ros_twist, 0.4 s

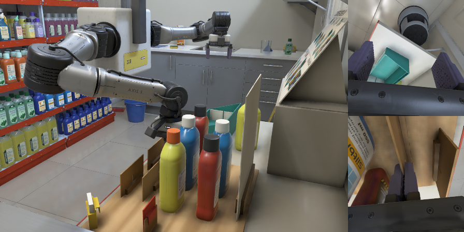R 408 -376 69, 0 1 -100, -100 0 0, 2. L 369 320 268, 0 0 -100, 91 42 0, 94. Camera 716 -1134 461, -35 88 -32, 93 37 2

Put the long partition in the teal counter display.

right_twist: {linear: {x: -0.014, y: 0.070, z: 0.105}, angular: {x: -0.02, y: -0.01, z: 0.00}}
right_gripper: {position: 0.000}
left_twist: {linear: {x: 0.000, y: 0.000, z: 0.000}, angular: {x: 0.00, y: 0.00, z: 0.00}}
left_gripper: {position: 0.094}
